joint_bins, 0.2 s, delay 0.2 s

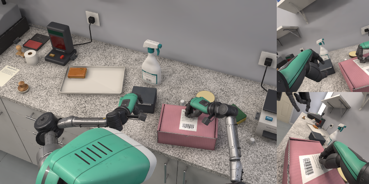R joints 64 31 -37 78 93 -69 -36, 603 -78 105, 3 39 -92, 42 83 36, 0, tips 15 42 124, 21 52 126, 4 51 125, -12 51 122, -28 53 109. L joints 74 46 -55 139 23 -100 89, 484 100 211, 53 -17 -83, -83 -31 -47, 13, tips 15 -27 124, 15 -67 125, 6 -43 74, -10 -41 66, -21 -39 60. Torso joints 241. Base. Camera -380 -333 1295, 62 32 -72, 41 -91 -5

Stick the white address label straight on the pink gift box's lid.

120 134 130 140 128 131 131 0 128 128 128 128 128 128 128 128 128 128 128 128 128 128 128 128 128 128 128 128 129 128 35 128 128 128 128 128 128 128 128 128 128 128 128 128 128 128 128 128 128 128
